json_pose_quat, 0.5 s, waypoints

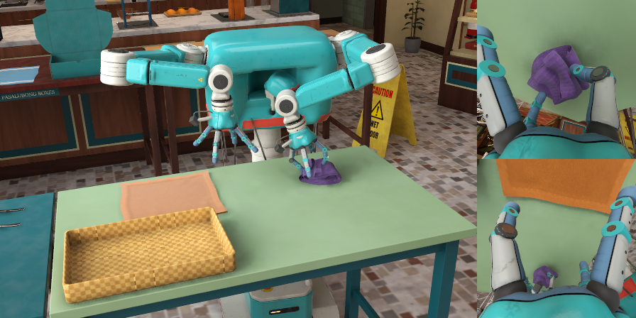R 359 -201 892, 0 1 -100, -86 52 1, 126, tips 0 -72 123, 94 0 110, 0 72 123, -94 0 110. L 345 68 807, 12 35 -93, -31 -88 -37, 56, tips 0 35 123, 96 0 109, 0 -34 123, -96 0 108. Base. Camera 1787 -373 1487, -91 13 -40, 16 99 -4
{"right": {"position": [0.359, -0.201, 0.892], "rotation": [0.001, -0.492, 0.871, 0.004], "gripper": 0.126, "thumb": [0.000, -0.072, 0.123], "index": [0.094, 0.000, 0.110], "middle": [0.000, 0.072, 0.123], "ring": [-0.094, 0.000, 0.110]}, "left": {"position": [0.345, 0.068, 0.807], "rotation": [0.185, -0.968, 0.165, -0.029], "gripper": 0.056, "thumb": [0.000, 0.035, 0.123], "index": [0.096, 0.000, 0.109], "middle": [0.000, -0.034, 0.123], "ring": [-0.096, 0.000, 0.108]}, "base": [0.000, 0.000, 0.000]}

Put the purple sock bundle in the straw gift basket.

{"right": {"index": [0.097, 0.000, 0.109], "ring": [-0.097, 0.000, 0.109]}, "left": {"position": [0.325, 0.011, 0.809], "rotation": [0.035, -0.985, 0.168, -0.004]}}
